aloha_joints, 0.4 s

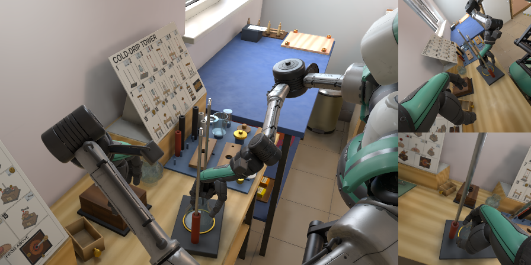R joints 83 24 -99 120 30 -76 118, 407 87 900, 4 37 -93, 100 -10 0, 19, tips 15 23 124, 15 72 125, 7 43 69, -10 40 60, -22 40 54. L joints 71 59 -37 87 106 -98 -50, 490 298 1100, 0 0 -100, -21 98 0, 66, tips 15 -6 124, 24 -86 125, 6 -87 126, -10 -40 66, -21 -39 60. Torso joints 269. Base. Camera 186 704 1565, 31 -78 -55, -92 -40 4
[1.236, 1.033, -0.649, 1.516, 1.843, -1.707, -0.867, 0.68, 0.015, -0.006, 0.124, 0.024, -0.086, 0.125, 0.006, -0.087, 0.126, -0.010, -0.040, 0.066, -0.021, -0.039, 0.060, 1.443, 0.424, -1.732, 2.092, 0.524, -1.334, 2.062, 0.20, 0.015, 0.023, 0.124, 0.015, 0.072, 0.125, 0.007, 0.043, 0.069, -0.010, 0.040, 0.060, -0.022, 0.040, 0.054, 0.269, 0.000, 0.000, 0.000]

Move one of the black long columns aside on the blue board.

[1.238, 1.032, -0.649, 1.515, 1.843, -1.709, -0.867, 0.68, 0.015, -0.006, 0.124, 0.024, -0.087, 0.125, 0.006, -0.087, 0.126, -0.010, -0.040, 0.066, -0.021, -0.039, 0.060, 1.469, 0.512, -1.748, 2.233, 0.522, -1.375, 2.094, 0.21, 0.016, 0.022, 0.124, 0.015, 0.072, 0.125, 0.007, 0.043, 0.074, -0.010, 0.040, 0.064, -0.022, 0.040, 0.058, 0.268, 0.000, 0.000, 0.000]
